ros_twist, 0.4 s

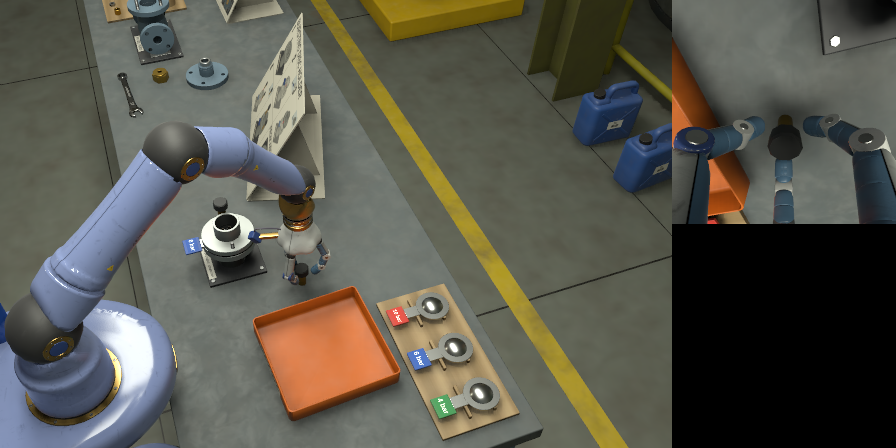R 523 199 47, -1 -1 -100, 67 74 -1, 42, tips 0 -29 146, 25 14 147, -25 14 146. Base. Camera 284 -742 1222, 22 65 -73, 95 -32 0

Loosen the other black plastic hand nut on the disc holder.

twist: {linear: {x: -0.004, y: 0.004, z: 0.055}, angular: {x: 0.00, y: 0.00, z: -0.85}}
gripper: {position: 0.046}
thumb: {thumb_x: 0.000, thumb_y: -0.006, thumb_z: 0.000}
index: {index_x: 0.005, index_y: 0.002, index_z: 0.000}
middle: {middle_x: -0.005, middle_y: 0.003, middle_z: 0.000}
cmd_vel: {linear: {x: 0.000, y: 0.000}, angular: {z: 0.000}}
